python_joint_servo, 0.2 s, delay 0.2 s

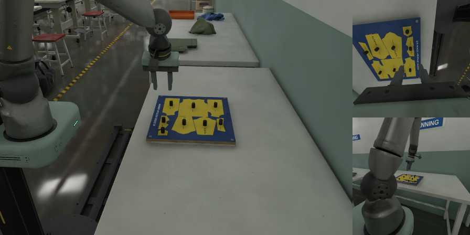R joints 40 21 54 112 -2 52 -76, 478 97 160, 0 26 -97, -100 1 0, 38. Torso joints 494. Base. Camera 585 -787 541, -6 87 -49, 100 7 0
arm.servo_j([0.703, 0.358, 0.948, 1.961, -0.043, 0.907, -1.326])
arm.gripper.move(0.038)
torso.move(0.494)
base.move(0.000, 0.000, 0.000)

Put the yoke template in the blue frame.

arm.servo_j([0.717, 0.339, 0.959, 1.941, -0.024, 0.944, -1.337])
